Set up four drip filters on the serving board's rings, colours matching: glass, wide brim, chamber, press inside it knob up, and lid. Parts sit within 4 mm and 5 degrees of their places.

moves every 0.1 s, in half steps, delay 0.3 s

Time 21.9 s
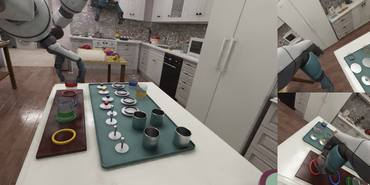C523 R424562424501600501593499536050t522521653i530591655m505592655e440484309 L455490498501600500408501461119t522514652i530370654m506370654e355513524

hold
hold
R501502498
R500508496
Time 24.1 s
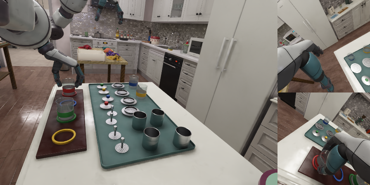C523 R423568423500600500593500536055t521518653i530594655m505595655e440488309 L455490498500600500408500461119t522514652i530370654m506370654e355514524

R517444511t501502500i500499500m501500500e495468497
R543468527e499480506
R574476548e502484519
R590496558t500501500e506500532
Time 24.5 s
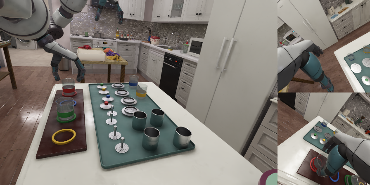C523 R423559424501600500593499536073t521511653i530604655m505604655e439482308 L455489498501600500408501461119t522514652i530370654m506370654e355513524

R594498562e508506538
R594498562e508506538
R593500559e507508542
R595500560e506506548
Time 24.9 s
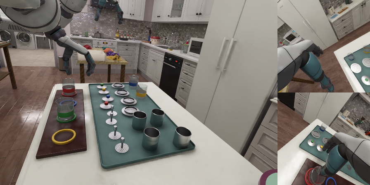C523 R436554431500600499593501536069t521513653i530602655m506603655e440479311 L455490498500600500408500461119t522514652i530370654m506370654e355514524

R595504560e507514551
R597500561e505508555
R593508559e505514559
R595504560e504514558
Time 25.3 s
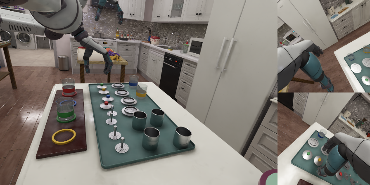C523 R455554444499600499593501536069t521513653i530602655m506603655e441481320 L455490498500600500408500461119t522514652i530370654m506370654e355514524

R595506560e503516564
R593510559e501518568
R593510559e499522572
R589512559502502496500e496526572
